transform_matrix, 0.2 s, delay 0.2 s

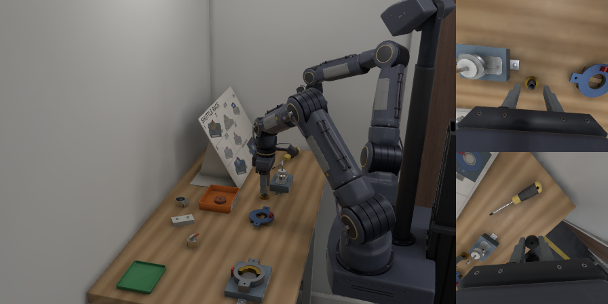R 346 -456 999, 0 0 -100, -61 -80 0, 26. L 437 -136 898, 0 -1 -100, -8 100 -1, 48. Base. Camera -4 1431 1737, 32 -86 -40, -94 -34 0
right matrix: 0.796 -0.605 -0.003 0.346 -0.605 -0.796 0.000 -0.456 -0.003 0.002 -1.000 0.999; gripper: 0.026
left matrix: -0.997 -0.078 -0.001 0.437 -0.078 0.997 -0.006 -0.136 0.002 -0.005 -1.000 0.898; gripper: 0.048
base: 0.000 0.000 0.000

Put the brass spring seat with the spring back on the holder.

right matrix: 0.796 -0.605 -0.003 0.346 -0.605 -0.796 0.000 -0.455 -0.003 0.002 -1.000 0.999; gripper: 0.017
left matrix: -0.997 -0.078 0.000 0.437 -0.078 0.997 -0.006 -0.137 0.000 -0.006 -1.000 0.892
